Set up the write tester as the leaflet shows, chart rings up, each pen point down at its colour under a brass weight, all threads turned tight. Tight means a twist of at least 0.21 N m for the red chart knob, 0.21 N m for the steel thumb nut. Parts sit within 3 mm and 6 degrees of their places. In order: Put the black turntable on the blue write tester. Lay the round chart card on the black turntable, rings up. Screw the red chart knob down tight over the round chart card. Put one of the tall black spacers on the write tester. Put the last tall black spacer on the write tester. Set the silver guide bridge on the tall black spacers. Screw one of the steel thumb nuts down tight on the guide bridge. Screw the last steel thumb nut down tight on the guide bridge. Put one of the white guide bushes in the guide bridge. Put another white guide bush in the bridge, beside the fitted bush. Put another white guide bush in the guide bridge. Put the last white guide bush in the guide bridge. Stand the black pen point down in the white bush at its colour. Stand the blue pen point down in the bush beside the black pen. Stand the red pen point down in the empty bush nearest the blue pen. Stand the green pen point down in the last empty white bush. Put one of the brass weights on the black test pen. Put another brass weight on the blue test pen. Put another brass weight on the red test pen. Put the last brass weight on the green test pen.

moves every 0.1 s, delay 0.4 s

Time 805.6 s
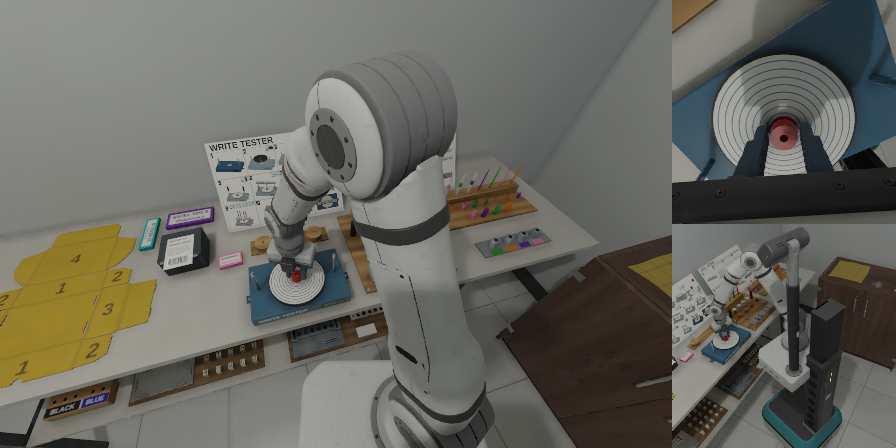C547 R469661348500600499599500489027e505529304

hold
R500500500500524500500
R500500500500548500500
R500500500500560500500
R500500500500560500500
R500500500500560500500
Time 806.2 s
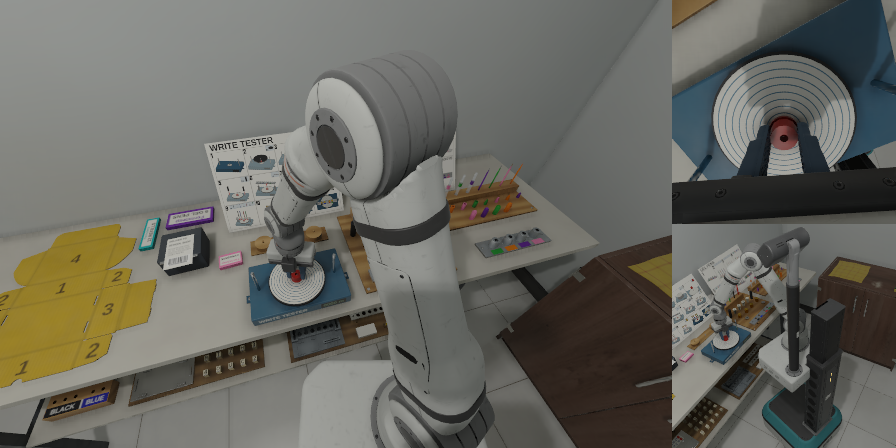C547 R469661348500600499599500487027e505529304

R500500500500560500500
R500500500500560500500
R500500500500560500500
R500500500500561500500
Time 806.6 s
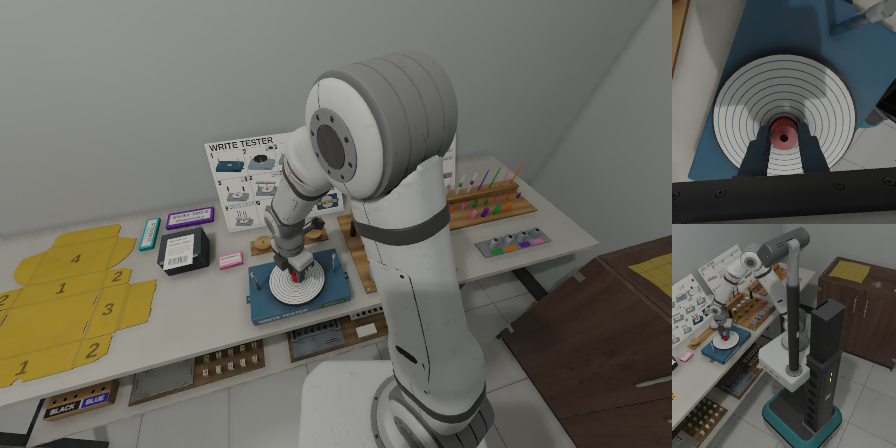C547 R469661348500600499556499417027e505529304

R500500500500561500500
R500500501500560500500
R500500501500560500500
R500500501500560500500
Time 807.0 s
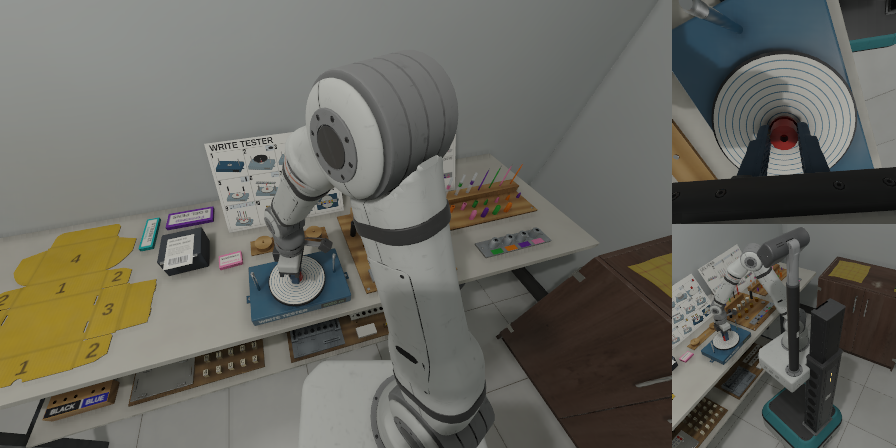C547 R469661348500600499473499404027e505528304

R500500501500560500500
R500500501500561500500
R500500501500561500500
R500500501500560500500
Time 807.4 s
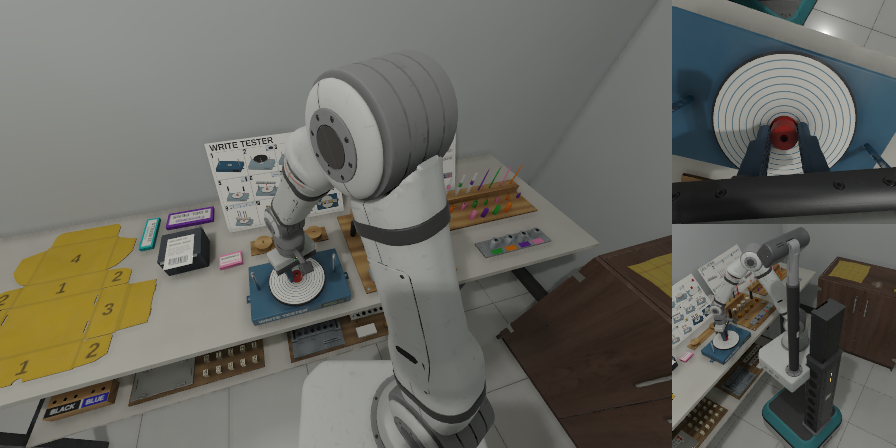C547 R469661348500600499409500459027e505529304

R501500501500560500500
R501500501500560500500
R501500501500557500500
R501500500500537500500
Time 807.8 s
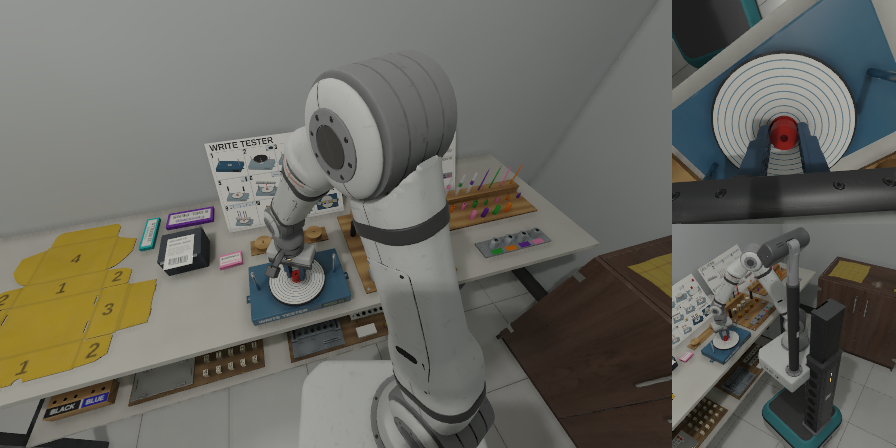C547 R469661348500600499410501543027e505529304

hold
R499500500500502500490
hold
hold
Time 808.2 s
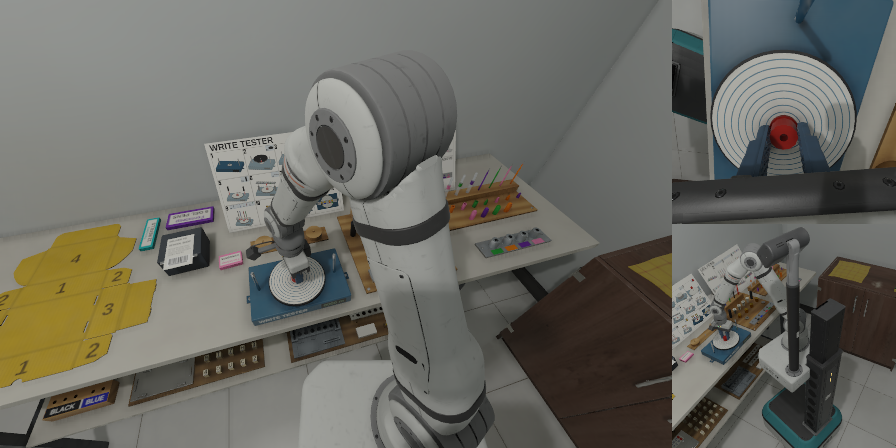C547 R469661348500600499469501595026e505529304

hold
hold
hold
R500500500500500500513
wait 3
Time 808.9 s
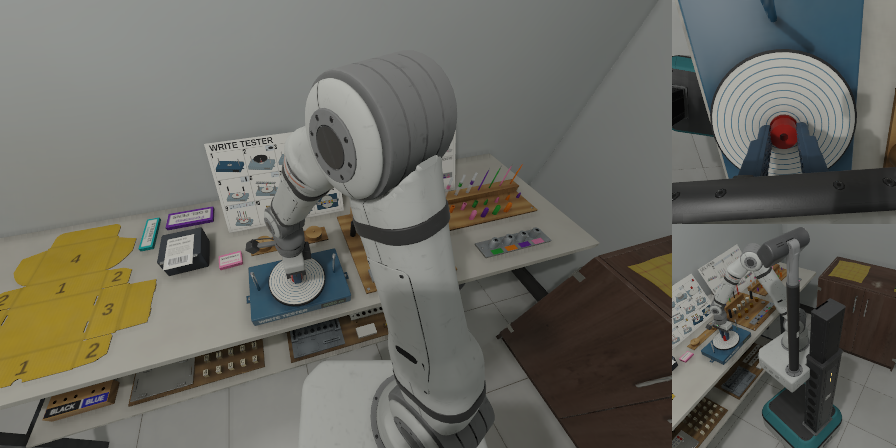C547 R469661348500600499474501597025e505529304

hold
hold
R500500500500509500500
R500500500500517500480
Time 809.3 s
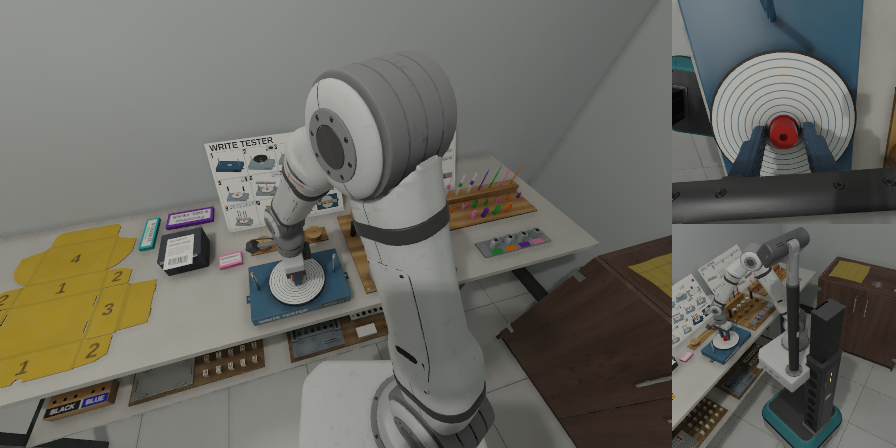C547 R469661348500600499475501597038e505529304

R500500500500514500500
hold
hold
hold
hold
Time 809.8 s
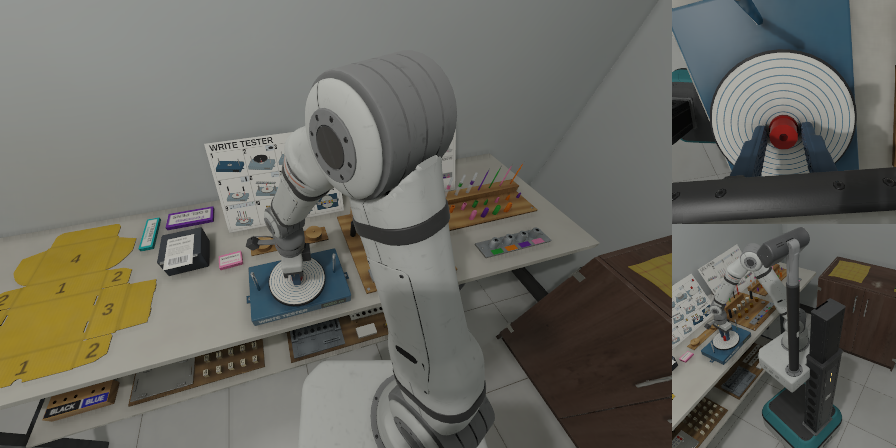C547 R469661348500600499490501600027e505529304

R500499500500505500490
R500499500500509500500
R500499500500508500500
hold
hold
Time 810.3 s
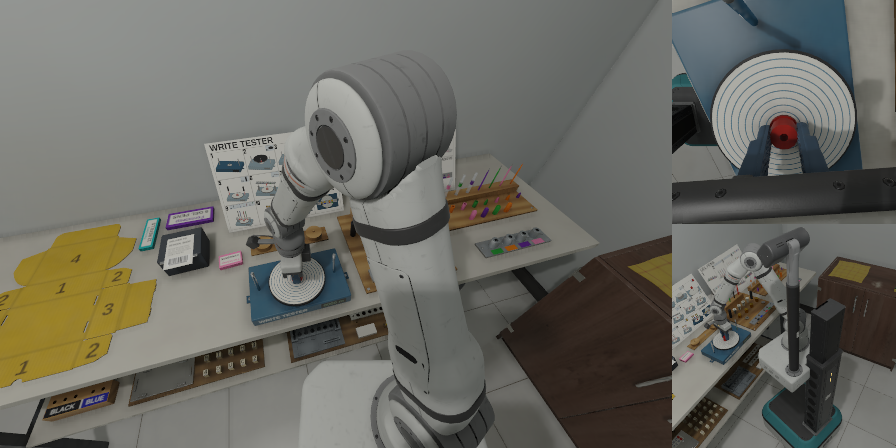C547 R469661348500600499493501600026e505529304

hold
hold
hold
hold
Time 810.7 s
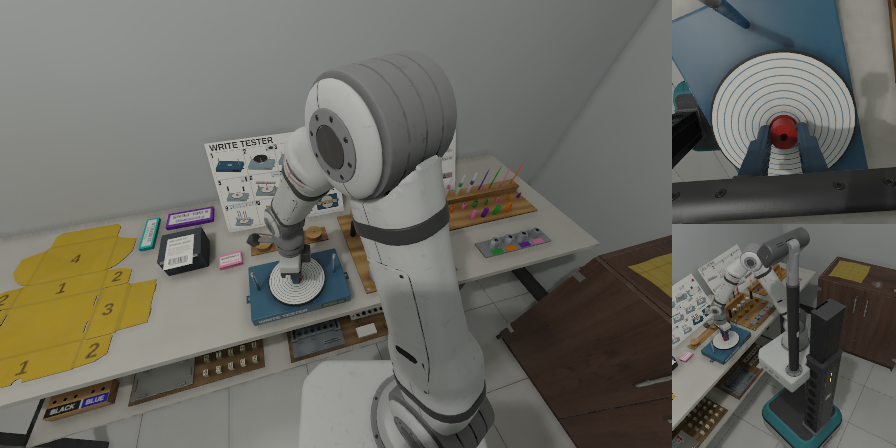C547 R469661348501600499499501600026e505529304

hold
hold
R500498500500501500512
hold
hold
R500500500
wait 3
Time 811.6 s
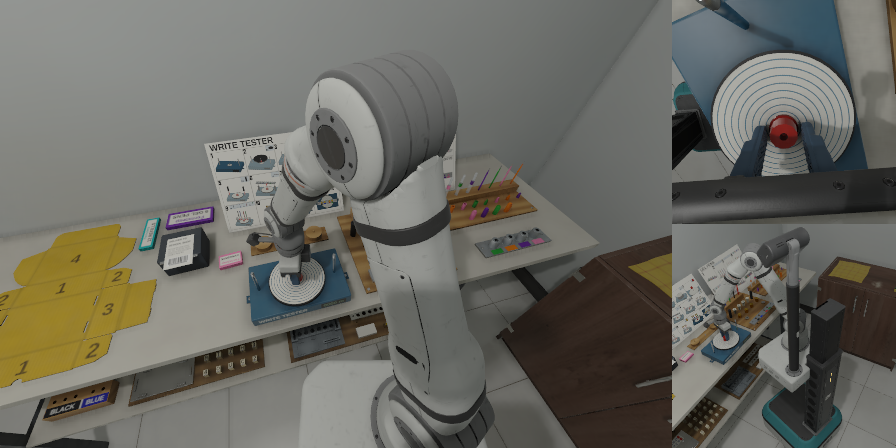C547 R469661348501600499499501600038e505528303

hold
hold
R500501500
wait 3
R501491501
R504483504500500500496
